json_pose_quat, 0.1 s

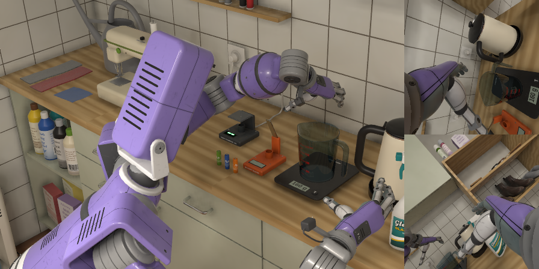R 555 -64 288, 1 100 -6, 95 1 30, 96, tips 15 -12 123, 21 106 124, 4 106 125, -13 107 122. L 534 399 256, -18 53 -83, -97 -25 5, 96, tips 15 31 112, 21 -123 112, 4 -124 114, -13 -125 110. Camera 288 -1173 1060, -3 87 -48, 100 1 -6
{"right": {"position": [0.555, -0.064, 0.288], "rotation": [0.400, -0.434, -0.586, -0.555], "gripper": 0.096, "thumb": [0.015, -0.012, 0.123], "index": [0.021, 0.106, 0.124], "middle": [0.004, 0.106, 0.125], "ring": [-0.013, 0.107, 0.122]}, "left": {"position": [0.534, 0.399, 0.256], "rotation": [0.158, -0.750, 0.593, 0.246], "gripper": 0.096, "thumb": [0.015, 0.031, 0.112], "index": [0.021, -0.123, 0.112], "middle": [0.004, -0.124, 0.114], "ring": [-0.013, -0.125, 0.110]}}

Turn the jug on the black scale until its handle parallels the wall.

{"right": {"position": [0.555, -0.063, 0.288]}, "left": {"position": [0.507, 0.394, 0.273], "rotation": [0.171, -0.719, 0.631, 0.238], "index": [0.021, -0.123, 0.113], "ring": [-0.012, -0.125, 0.110]}}
